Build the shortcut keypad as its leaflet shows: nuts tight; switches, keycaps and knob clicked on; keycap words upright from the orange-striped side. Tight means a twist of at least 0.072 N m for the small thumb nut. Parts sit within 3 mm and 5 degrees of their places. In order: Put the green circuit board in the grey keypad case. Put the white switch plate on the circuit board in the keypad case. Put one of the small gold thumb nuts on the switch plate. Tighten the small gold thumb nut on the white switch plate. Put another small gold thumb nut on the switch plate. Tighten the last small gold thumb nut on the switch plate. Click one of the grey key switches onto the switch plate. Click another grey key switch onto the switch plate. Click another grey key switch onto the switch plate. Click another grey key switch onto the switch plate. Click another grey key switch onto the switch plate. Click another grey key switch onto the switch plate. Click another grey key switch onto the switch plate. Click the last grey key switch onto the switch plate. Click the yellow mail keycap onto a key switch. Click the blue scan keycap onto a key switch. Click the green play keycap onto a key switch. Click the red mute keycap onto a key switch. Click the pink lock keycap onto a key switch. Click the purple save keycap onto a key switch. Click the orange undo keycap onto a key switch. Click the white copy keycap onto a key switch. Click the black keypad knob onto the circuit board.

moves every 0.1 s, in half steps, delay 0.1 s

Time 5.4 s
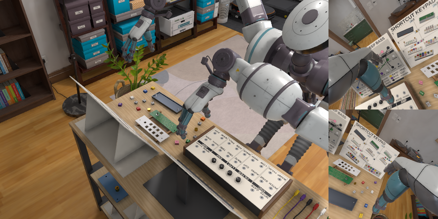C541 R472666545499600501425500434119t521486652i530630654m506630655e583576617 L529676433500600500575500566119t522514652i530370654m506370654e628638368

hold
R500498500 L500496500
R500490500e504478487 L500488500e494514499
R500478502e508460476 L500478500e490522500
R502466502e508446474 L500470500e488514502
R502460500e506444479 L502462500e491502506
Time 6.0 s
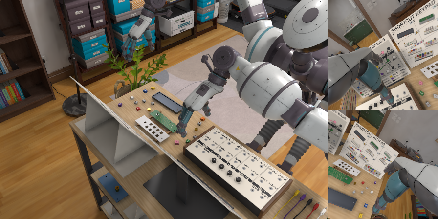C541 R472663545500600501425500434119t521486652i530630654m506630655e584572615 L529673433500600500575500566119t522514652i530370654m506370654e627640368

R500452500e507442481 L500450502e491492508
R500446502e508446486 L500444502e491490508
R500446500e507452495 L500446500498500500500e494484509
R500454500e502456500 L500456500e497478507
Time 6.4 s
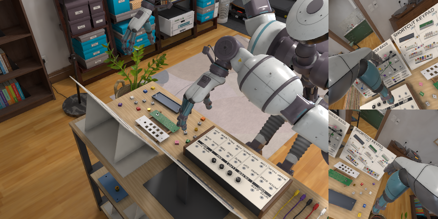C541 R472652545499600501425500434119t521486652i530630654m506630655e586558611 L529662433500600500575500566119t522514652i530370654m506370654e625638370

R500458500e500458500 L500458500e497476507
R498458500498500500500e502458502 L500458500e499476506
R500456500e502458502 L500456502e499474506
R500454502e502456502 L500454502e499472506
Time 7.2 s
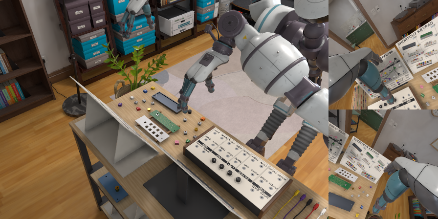C541 R472633545499600500425499434119t521486652i530630654m506630655e586541611 L529643433500600500575500566119t522514652i530370654m506370654e624627373

R500452500e502454502 L500452500e501468508
R502456502e500452500 L500454500500500502500e503466508
R502454502e500452500 L500454500e503466508
R500454500e500452500 L500456500e504466509
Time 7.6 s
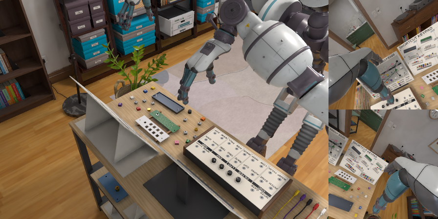C541 R472625545498600500425499434119t521486652i530630654m506630655e587534611 L529635433499600500575501566119t522514652i530370654m506370654e624622374

R500454500e500450498 L500454502e502464512
R500454500e500448498 L500452500498500500500e504464511
R500452500e502448498 L500452500e504464513
R500454500e500450498 L500456502e506466513
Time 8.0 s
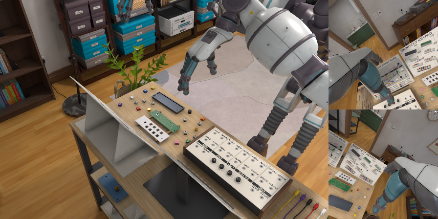C541 R473616545498600500425499434119t521486652i530630654m506630655e587523611 L529625433499600500575501566119t522514652i530370654m506370654e625615376

R500460502e498450498 L500460502e509468515
R500460502e498448498 L500460500e509470517
R500462500e495448497 L500464498e511474518
R500470498e491450495 L500474498502500500500e514480520
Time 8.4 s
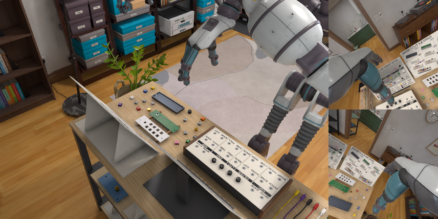C541 R473607546498600500425499434119t521486652i530630654m506630655e586513610 L529616433499600499575502566119t522514652i530370654m506370654e627608379

R497484496e487462496 L498486498e513490518
R497496496502500498500e489478494 L498496498502500498500e503508516
R498506498 L498510498e495522509
Le494516503
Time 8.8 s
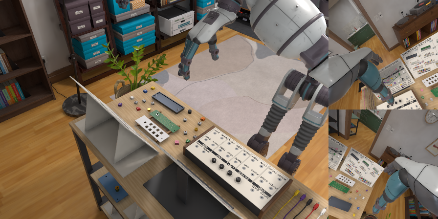C541 R473603545500600501425500434119t521486652i530630654m506630655e583505609 L529613433500600501575499566119t522514652i530370654m506370654e629608383

R498496500
L502490502
hold
B499499498
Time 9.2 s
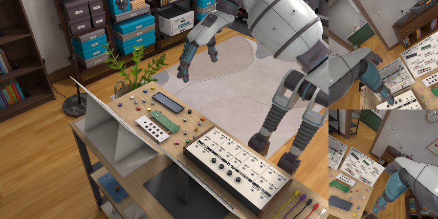C541 R472603545500600501425500434119t521486652i530630654m506630655e584505609 L529614433500600500575500566119t522514652i530370654m506370654e628608383

B496494492
B491486483
B486477473
B482471466
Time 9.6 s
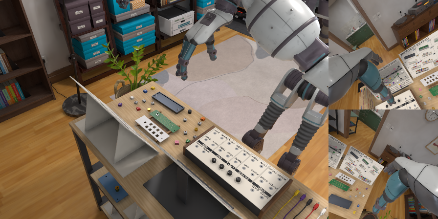C541 R472603553500600502423501436119t521486652i530630654m506630655e586505618 L526614439500600501577499564119t521514652i530370654m506370654e622608391

B480468462
B480469462
B482472466
B486478473
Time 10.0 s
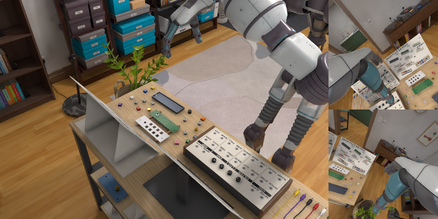C541 R474604593500600500417500445119t521486652i530630654m506630655e595506642 L515613474500600500583500555119t522514652i530370654m506370654e606608412

B491485482
hold
hold
hold
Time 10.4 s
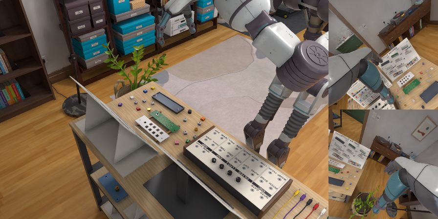C541 R477603607500600500414500448119t521486652i530630654m506630655e598506649 L513613487500600500586500552119t522514652i530370654m506370654e602608419

hold
hold
hold
hold
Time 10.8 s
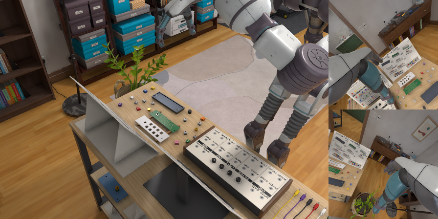C541 R477603604500600501414500448119t521486652i530630654m506630655e598505648 L513614484500600501585500552119t522514652i530370654m506370654e602608418

hold
hold
hold
hold
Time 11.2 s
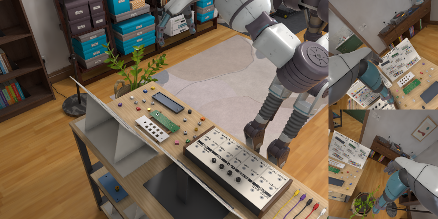C541 R477603606500600501414500448119t521486652i530630654m506630655e598506649 L513614485500600500585500552119t522514652i530370654m506370654e602608418

R500500502m500499500
Ri497500500m500482500
Ri494500500m500450485 L500500502
Ri493500499m502433457
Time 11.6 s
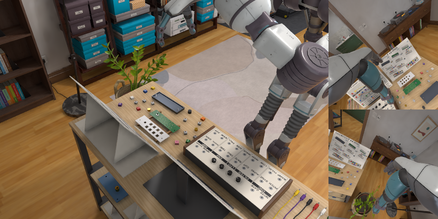C541 R477603606500600501414500448118t521486652i528630654m506620655e598506649 L513613485500600500585500552119t522514652i530370654m506370654e602608418

Ri494500499m503445442
Rm503473454
hold
Rm500498493
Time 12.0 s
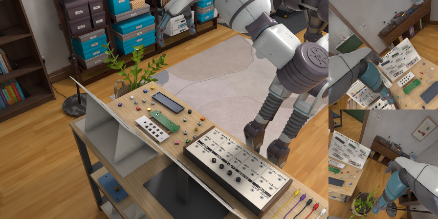C541 R477603605500600501414500448086t521486652i522629653m508556600e598506649 L513614485500600500585500552119t522514652i530370654m506370654e602608418

hold
Rt500502500i500491502 L502500498
Rt500505501i500488502 L508500478e518484478
Rt500508501i500486501 L516500454e541466456
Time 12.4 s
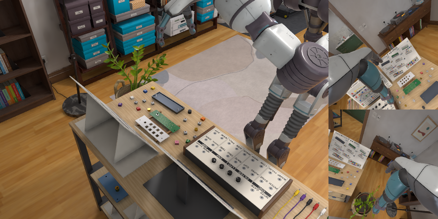C541 R477603606500600501414500448084t522487652i521628653m508554593e598506649 L513614485500600500585500552119t522514652i530370654m506370654e602608418

Rt500509501i500488500 L529498424e573442430
Rt500511500i500489500 L539498402e595432418
Rt500511500i500490499 L545498388e602456421
Rt500511500i501489493 L547500386e594492433
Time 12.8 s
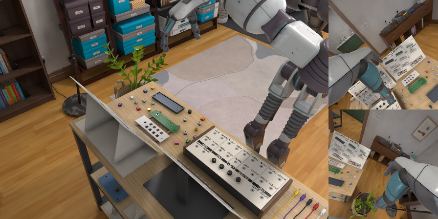C541 R477603606500600500414500448062t522499653i521609654m508554593e598506649 L519614469500600500585500552119t522514652i530370654m506370654e620596402

Rt500511500i502489487 L543498391e589510441
Rt500510497i503490483 L542500391e588512448
Rt501511490i502491488 L542498391e587510452
Rt502511483i502491493 L543500391e588510458
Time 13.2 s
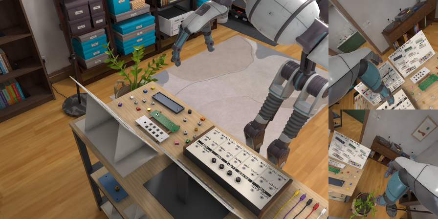C541 R477603605500600501414500448043t522511653i524595642m508554593e598506649 L527614449500600500586500552119t522514652i530370654m506370654e633598393

Rt502509483i501490498 L543502391e585512463
Rt501508489i501490500 L543496391e586508468
Rt500509495i500495500 L543502391e584512471
Rt500510499i501495500 L542498391e581508475
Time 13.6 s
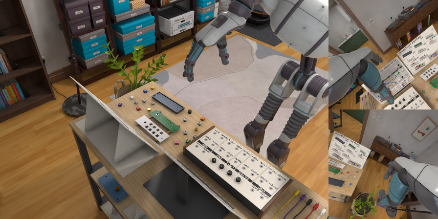C541 R477603605500600501414500448025t524524635i526583635m508554593e598506649 L536614427500600500586500552119t522514652i530370654m506370654e651600385

Ri500496500 L542500391e576512480
Rt500506500 L543500391e570520483
Rt500507500i500498500 L543500391e569516486
Rt501500499i501496499m500500499 L543502391
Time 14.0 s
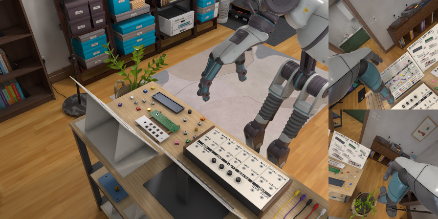C541 R477603605500600500414500448012t524534634i526578636m508554593e598506649 L544613405500600500586500552119t522514652i530370654m506370654e667602381

Rt500498500i500499500m500501500 L543498391
Rt500499500 L544500393
Rt500503500i500502500m500500501 L542500391
Rt500503500i500501500 L542500391e550496497
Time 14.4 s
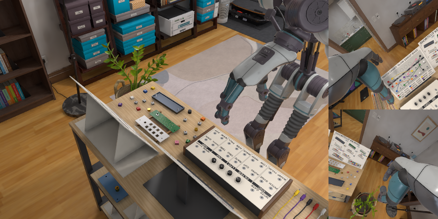C541 R477603605500600501414500448011t524535633i526576635m508555593e598506649 L554613382500600501586500552119t522514652i530370654m506370654e680605379

Rt500505498i501495498m500500498 L543500391e546494498
Rt500502500i499500500m500500499 L544498393e540496499
Ri500501500m500500501 L541500397e533500500
Rm500500501 L536500404e522498500
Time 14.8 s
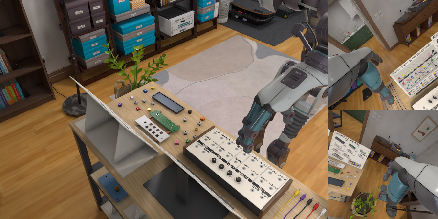C541 R477603605500600501414500448005t524539632i527574634m508554592e598506649 L562613360500600501586499552119t522514652i530370654m506370654e690604379

L528500428
L518502454
L508498478
hold
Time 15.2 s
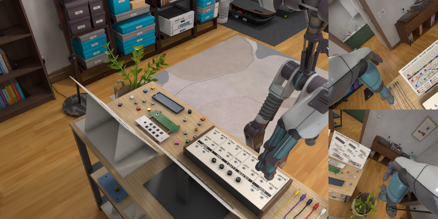C541 R477603605500600501414500448007t525539633i527577635m508554593e598506649 L568613345500600501586500552119t522514652i530370654m506370654e693604379

hold
R500500500
hold
hold
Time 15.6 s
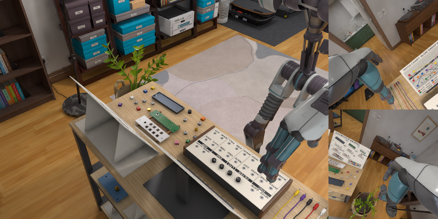C541 R477603605500600501414500448007t525539633i527577635m508554593e598506649 L569613344500600500585500552119t522514652i530370654m506370654e693604379

R500500498498500500500
R497502496
R495504497496498503500
R495506495492498503500e497512515
R493506493491498504500
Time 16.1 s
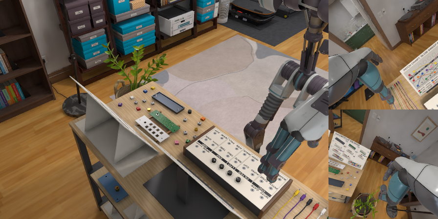C541 R476604605499600499415498448007t525539633i527577635m508555593e597507651 L569613344500600500585500552119t522514652i530370654m506370654e693604379

R490506492491498504500
R490504490489496506500e493520528
R490508488487496506500e493522528
R488508488487496508500e491526532
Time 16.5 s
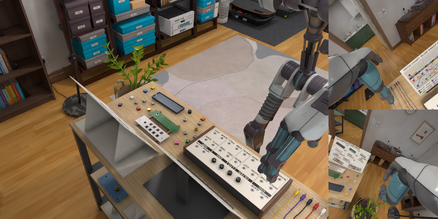C541 R474605603496600492416493447007t525539633i527577635m508555593e596510654 L569613344500600500585500552119t522514652i530370654m506370654e693604379

R485510486485498509500e490532536
R483508487483498509500e491534538
R483510485483498509500e487540541
R481510485484498511500e487544543
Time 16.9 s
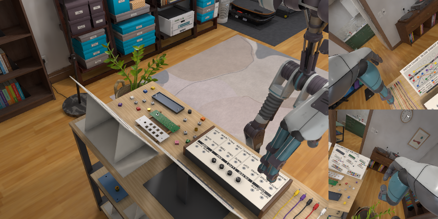C541 R471607599490598481418481446007t525539633i527577635m508555593e594518663 L569613344500600500585500552119t522514652i530370654m506370654e694604379

R481510483482500511500e488548545
R479512483480502512500e485552543
R479512483480502512500e484558546
R477512484482502511500e482562546
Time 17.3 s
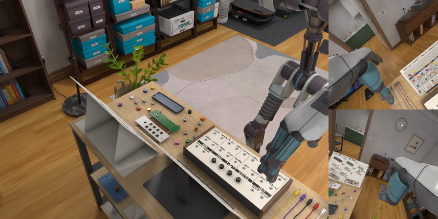C541 R467608596484594470420470449007t525539633i527577635m508555593e591525669 L569613344500600500585500552119t522514652i530370654m506370654e694604379

R477514484482504511500e482566546
R475518484481504509500e479570542
R474520482481506509500e479576542
R474522480481508509500e479580540
